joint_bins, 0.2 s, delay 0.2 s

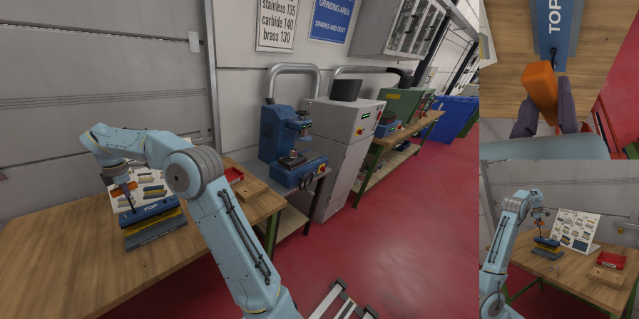R joints -8 33 26 64 -46 102 -106, 589 217 222, 1 0 -100, -96 -27 -1, 21. Torso joints 450. Base. Camera 15 134 585, 73 -49 -48, -56 -83 0

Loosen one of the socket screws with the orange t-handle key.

128 128 128 126 127 131 126 0 128 128 128 128
